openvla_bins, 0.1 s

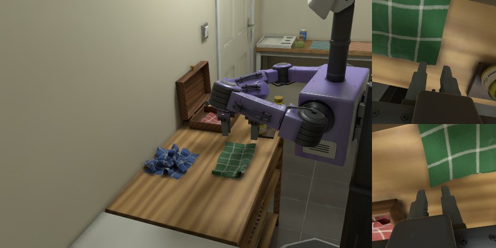R 184 35 1652, 9 91 41, -37 41 -84, 25. L 305 51 1606, 2 90 43, 36 -41 84, 25. Base. Camera 1642, -7 -89 -45

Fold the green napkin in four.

129 129 128 128 128 128 69 127 129 129 128 128 128 67 128 128 128
